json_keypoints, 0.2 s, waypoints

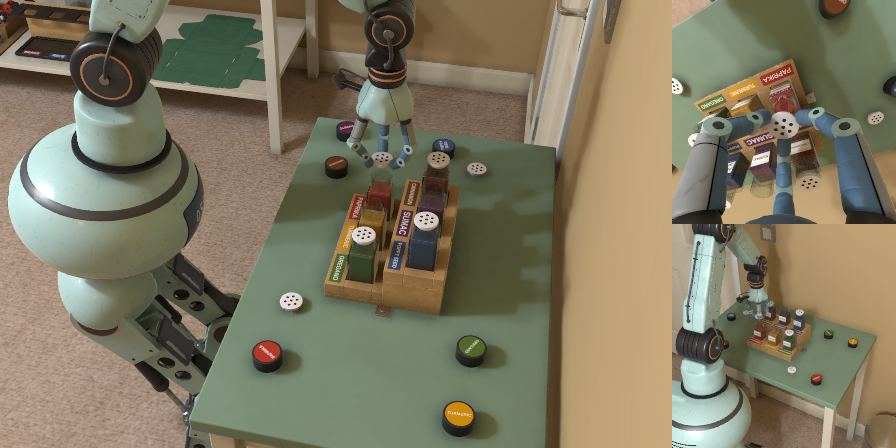R 396 -37 155, -1 0 -100, 91 42 -1, 32, tips 0 -25 146, 20 11 146, -21 12 146. Base. Camera 318 -1093 954, 0 74 -67, 100 0 0
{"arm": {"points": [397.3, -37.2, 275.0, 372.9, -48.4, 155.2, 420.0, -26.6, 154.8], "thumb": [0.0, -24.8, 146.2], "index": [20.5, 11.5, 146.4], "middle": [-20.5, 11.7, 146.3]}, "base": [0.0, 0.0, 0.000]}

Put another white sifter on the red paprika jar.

{"arm": {"points": [398.4, -36.1, 262.0, 380.8, -44.3, 142.1, 414.2, -28.7, 141.8], "thumb": [0.0, -18.8, 144.2], "index": [12.3, 7.1, 142.6], "middle": [-12.4, 7.1, 142.6]}}
